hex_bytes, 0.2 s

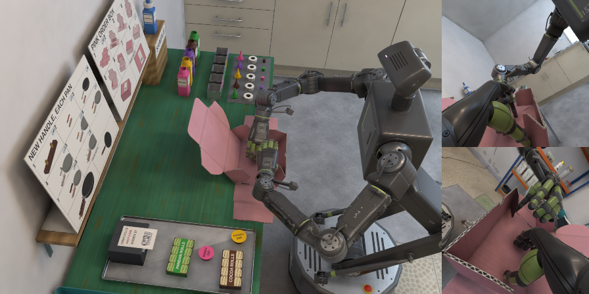R 173 1342 1271, -13 99 0, -12 -1 -99, 60, tips 15 11 124, 21 86 125, 4 86 125, -12 87 122, -27 89 109. L 223 1282 1181, 19 71 68, -6 70 -71, 96, tips 14 12 123, 21 -105 124, 4 -106 125, -12 -107 122, -28 -102 104. Base. Camera 2160, 1 72 69, 100 -2 0

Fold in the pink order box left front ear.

80080080080080080058180080080080080080080080080080080080080080080086A7F489780180F7FE000800800800800800800800800800800800800800800800800800800
